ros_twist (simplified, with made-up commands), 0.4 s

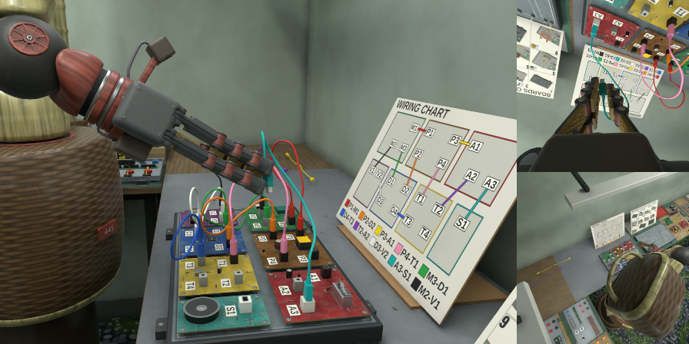R 566 -202 1019, 72 47 -50, -64 73 -24, 13. Base. Camera 711 -701 1160, -25 93 -26, 96 26 1

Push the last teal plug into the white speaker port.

twist: {linear: {x: -0.039, y: -0.078, z: -0.165}, angular: {x: 0.51, y: 0.26, z: -0.62}}
gripper: {position: 0.000}
cmd_vel: {linear: {x: 0.000, y: 0.000}, angular: {z: 0.000}}
